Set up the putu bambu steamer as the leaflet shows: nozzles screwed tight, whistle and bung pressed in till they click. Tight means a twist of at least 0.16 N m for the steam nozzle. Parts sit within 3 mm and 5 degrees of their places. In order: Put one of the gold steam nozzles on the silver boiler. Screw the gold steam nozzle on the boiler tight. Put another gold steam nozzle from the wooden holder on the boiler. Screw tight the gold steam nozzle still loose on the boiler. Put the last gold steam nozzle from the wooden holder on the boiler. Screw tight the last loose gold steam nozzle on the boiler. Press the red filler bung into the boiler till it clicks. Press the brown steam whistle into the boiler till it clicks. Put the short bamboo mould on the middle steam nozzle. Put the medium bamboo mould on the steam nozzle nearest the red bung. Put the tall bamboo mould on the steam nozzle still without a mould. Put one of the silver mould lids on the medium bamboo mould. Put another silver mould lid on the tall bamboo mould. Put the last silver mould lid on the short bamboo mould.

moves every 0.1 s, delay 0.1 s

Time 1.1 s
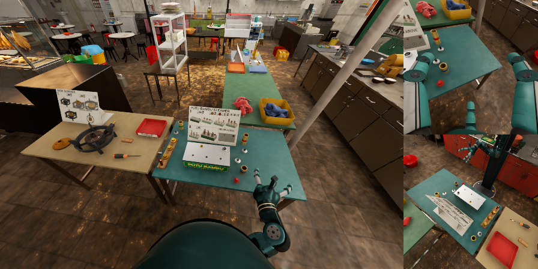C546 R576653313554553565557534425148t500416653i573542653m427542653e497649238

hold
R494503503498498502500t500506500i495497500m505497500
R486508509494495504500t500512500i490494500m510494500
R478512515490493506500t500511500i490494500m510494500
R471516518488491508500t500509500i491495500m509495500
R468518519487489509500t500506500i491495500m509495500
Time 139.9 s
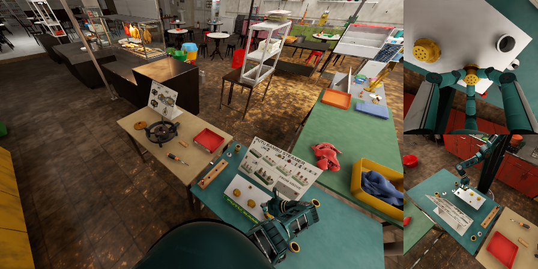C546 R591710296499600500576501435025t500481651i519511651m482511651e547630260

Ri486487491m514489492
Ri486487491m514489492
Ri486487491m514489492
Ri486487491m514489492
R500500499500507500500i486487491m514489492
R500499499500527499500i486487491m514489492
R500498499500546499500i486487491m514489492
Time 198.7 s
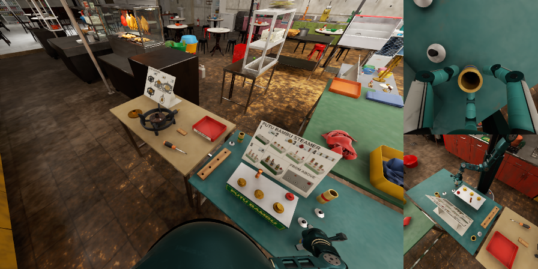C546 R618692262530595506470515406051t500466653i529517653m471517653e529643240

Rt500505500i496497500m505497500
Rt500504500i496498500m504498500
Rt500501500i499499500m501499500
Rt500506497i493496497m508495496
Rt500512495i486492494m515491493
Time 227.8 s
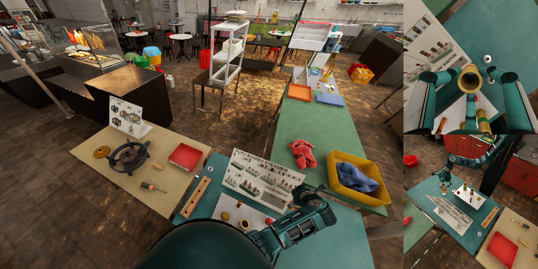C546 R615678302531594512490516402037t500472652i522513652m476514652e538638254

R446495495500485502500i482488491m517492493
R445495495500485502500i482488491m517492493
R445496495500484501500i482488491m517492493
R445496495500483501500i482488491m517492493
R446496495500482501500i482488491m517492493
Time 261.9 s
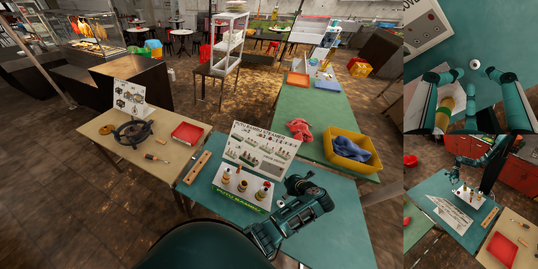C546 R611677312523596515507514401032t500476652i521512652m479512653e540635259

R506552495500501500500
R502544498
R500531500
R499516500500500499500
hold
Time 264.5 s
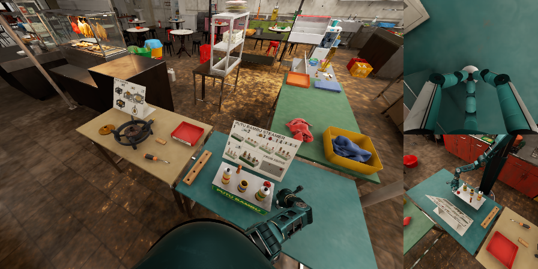C546 R613707310523596514505514401010t500485651i511506651m489506651e544633259

hold
R500488500
R500475500
R499461500t500505498i492495496m508495496
R499452501t500504499i493496497m508495496
R497448502t500494504i506503504m495503504
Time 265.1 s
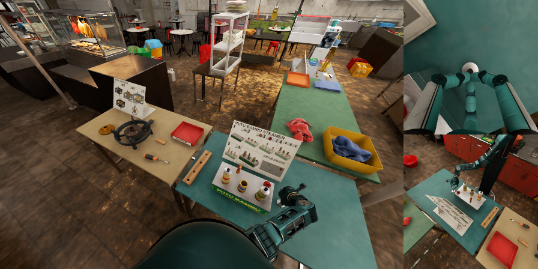C546 R613698310524596515505514401000t500491649i506504648m494504648e541635258

R497467502t500495503i504503503m496502503
R499489501t500501500i498499499m503498499
Rt500501501i501501502m498501502
R500501500500499500500t500502499i498499499m503499499
R500500500t500497502i503502502m497502502
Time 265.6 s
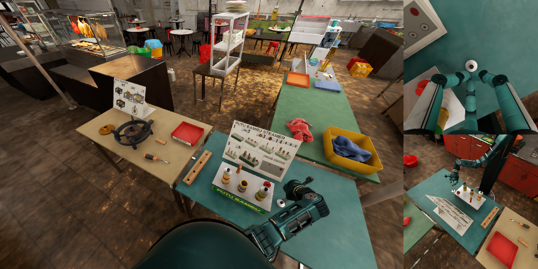C546 R613683311524596514505514401002t500489651i508505650m493504651e540635258

R500500500500500500500t500499501i501501501
hold
Rt500499500i502501500m497502500
R501505500t500493500i507504500m493504500
R501513500499500501500t500489500i510506500m490506500
R502523500499500502500
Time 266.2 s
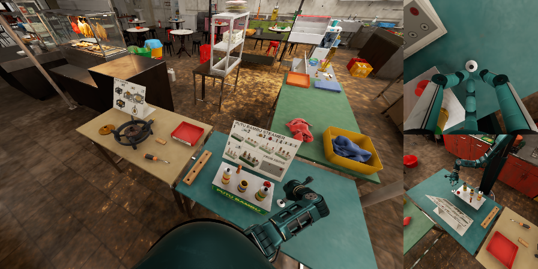C546 R613684311523596514505514401011t500486652i512507652m488507652e540635258

R503531501499500502500
R504530500499500502500
R502523500
R502513500
R500505500500500500500
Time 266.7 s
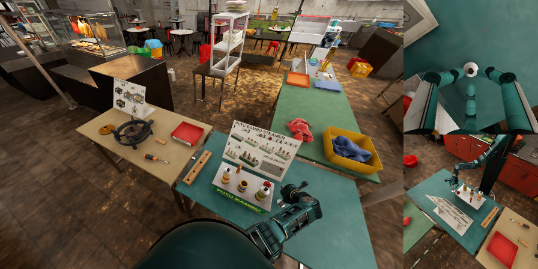C546 R614698311520597512505512401030t500477652i520512652m480512652e544632260

hold
hold
hold
R500508500t500503500i498499500m503499500
R499516500t500504498i495497498m505497498
R499519500t500502500i499499500m502499500
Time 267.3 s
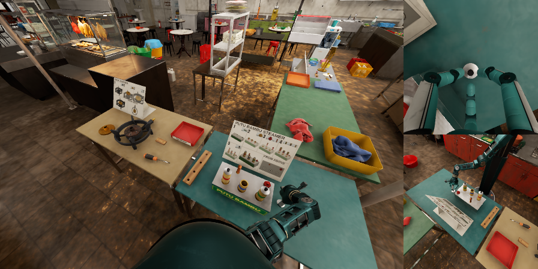C546 R614701311520597512505512401029t500477652i520512652m480512652e545632260

R500517500t500503499i496498498m504498498
R500510500t500507498i491495496m509495496
R500503500t500501500i499500500m501499500
Rt500503499i496498499m505497499
Rt500495502i506503503m494503503
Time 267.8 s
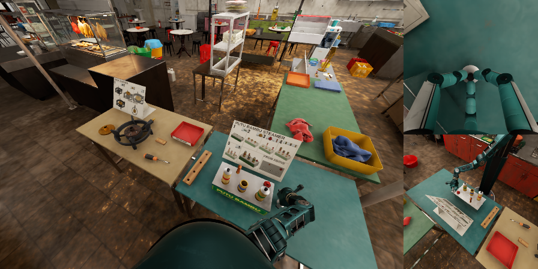C546 R614707311520597512505512401014t500484651i513507649m488507650e547630261

Rt500499501i502501502m498501502
Rt500502501i500500502m501500502
hold
Rt500504500i496498500m504498500
Rt500504500i496498500m503498500
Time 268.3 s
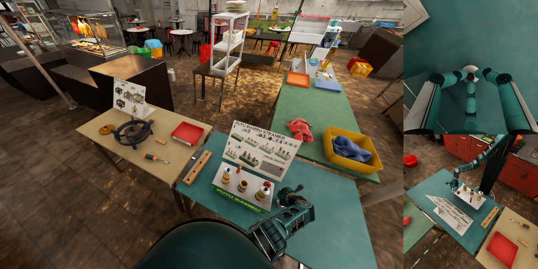C546 R614707311520597512505512401016t500484652i515509652m486508653e547630261

Rt500501500i498499499m503498499
Rt500505497i493496496m508495495
Rt500509495i487493492m514492491
Rt500511494i486492491m515491490
Ri487492492m514492492
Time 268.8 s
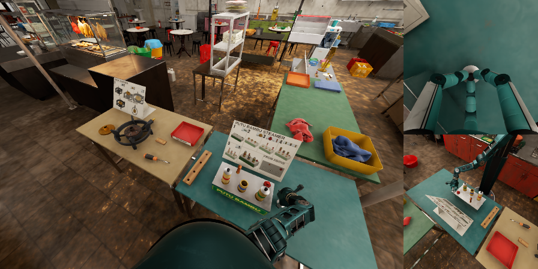C546 R614707311520597512505512401011t500486652i513507652m489506652e547630261

hold
hold
R500489500
R500476501
R500462500
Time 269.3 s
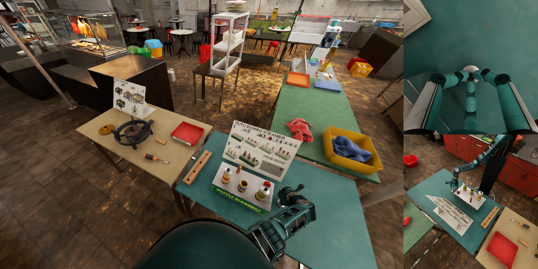C546 R614704311520597513505512401010t500486651i512507651m489506652e546631261

R499453500
R497448502
R494447504500499500500
R490449508500497500500
R485452513500496501500
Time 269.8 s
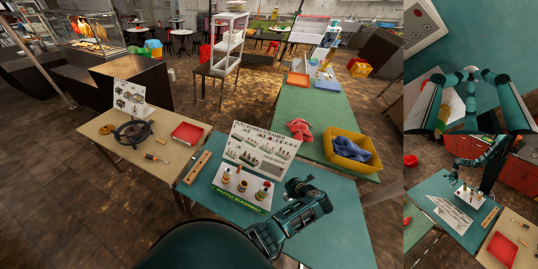C546 R612678312521597513506512401010t500486651i512507651m489506652e542634259

R476460520500494501500
R468470525500492500500
R461483528500491500500
R456491528500491500500
R452496522500491501500
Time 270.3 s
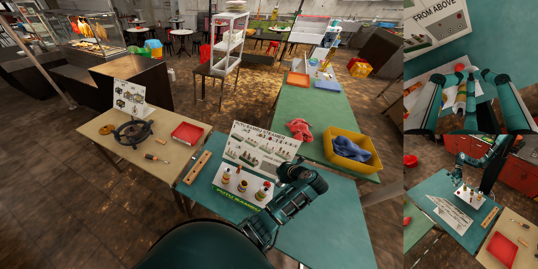C546 R596662324519597516519512403010t500486651i512507651m489506652e539634264

R450496514501491501500
R448496504501491501500
R447496496501492500500
R448498491501492500500
R451500489500493501500
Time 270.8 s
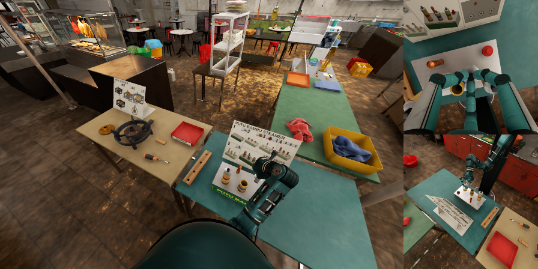C546 R569660328516597520534513407010t500486651i512507651m489506652e526641263

R462504490500494501500
R475507493500496501500
R488506497
hold
hold
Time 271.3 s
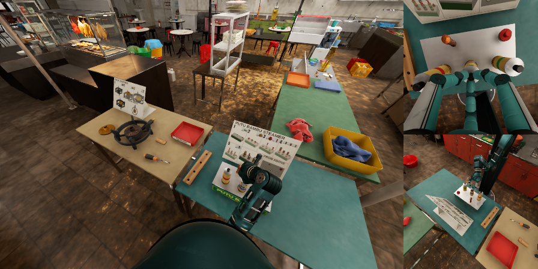C546 R554662324514597521541514410010t500486651i512507651m489506652e515645257

hold
hold
R500504500
R500509500
R500511500
R500509500
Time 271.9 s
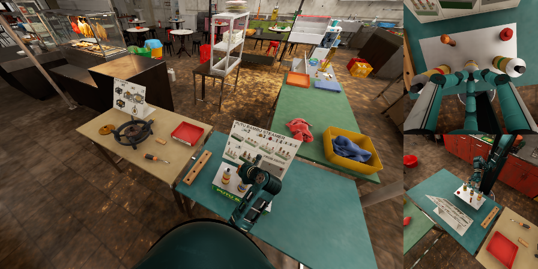C546 R554664324514597521541514410010t500486651i512507651m489506652e515646256

R500508500i488492493m513492492
R500507500
R500507500
R500506500
Ri488492493m513492492
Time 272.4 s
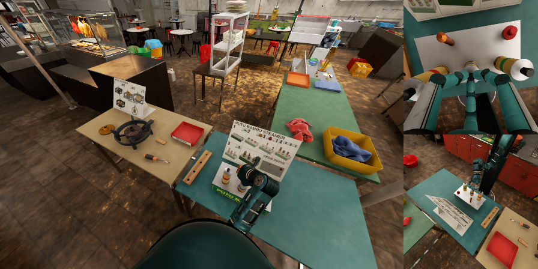C546 R554668324514597521541514410010t500486651i512507651m489506652e513646255

R500501500i488492493m513492492
Ri488492493m513491492
Ri488492493m513491492
Rt500508496i491494495m510494494
Rt500503499i497498499m503498499
Rt500499500i501500500m499500500
R500500500t500499500m499501500
Rt500498500i501501500m498501500
Rt500498500i502501500m498501500
Rt500497500i503502500m497502500
hold
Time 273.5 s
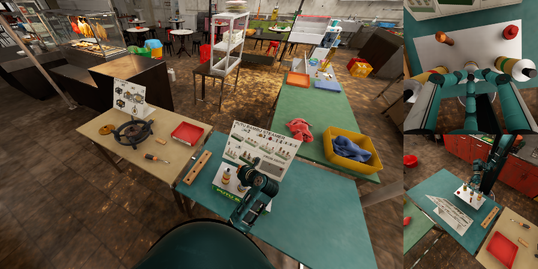C546 R554669324514597521541514410016t500483652i514508652m487508652e513646254

Rt500498500m497502500
Rt500498500m497502500
hold
R500499500i501501500
hold
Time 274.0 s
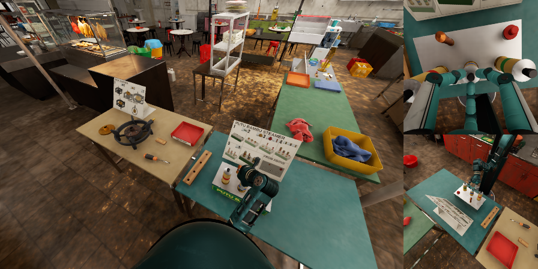C546 R554669324514597521541514410023t500480652i517510652m483510652e513646254

hold
hold
R501490500t500493500i506503500m494503500
R504479499500501500500t500488500i510506500m490506500
R513469497500503500500t500483500i514508500m486508500
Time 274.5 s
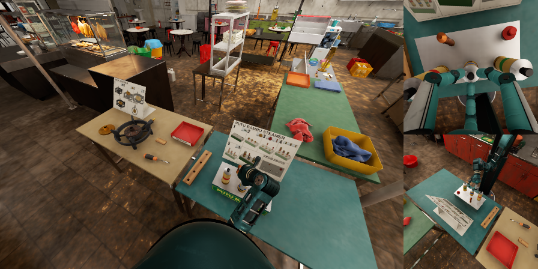C546 R555666324514597521540514410030t500476652i520512652m480512652e513646255

R523464494500506500500
R529462493499508500500m493504500
R531462492499508500500
R532463491500508500500
R533464491500508500500
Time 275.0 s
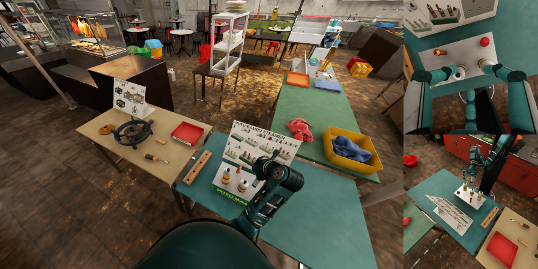C546 R568647321516597519529514405059t500462652i532519652m467519652e526641263

R533465491500508500500
R531466492500507500500
R524474494500505500500
R517482496499504500500
R509491498
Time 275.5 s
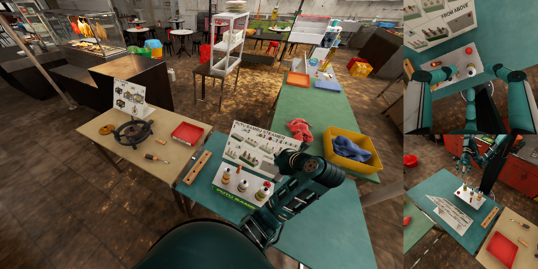C546 R583630317518597517518514403060t500462652i533519652m467519652e542631268

R502496499
hold
hold
hold
hold
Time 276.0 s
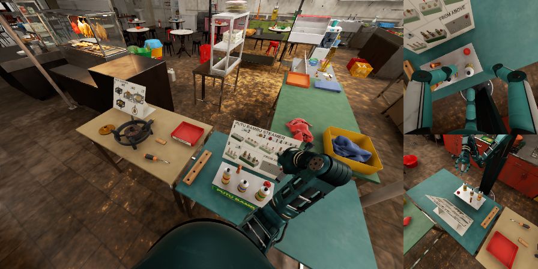C546 R585629316518597516516513402060t500462652i533519652m467519652e545629269

hold
hold
hold
R500500500
hold
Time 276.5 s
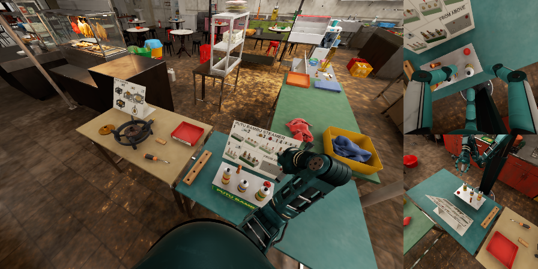C546 R585629316518597516516513402060t500462652i533519652m467519652e544629269

done
